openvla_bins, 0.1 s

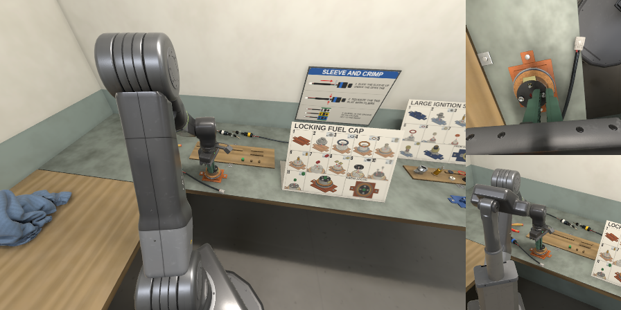R -98 65 801, 0 75 66, -27 64 -72, 8. Camera 643, 0 -75 -67

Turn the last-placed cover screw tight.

128 128 128 128 160 157 0
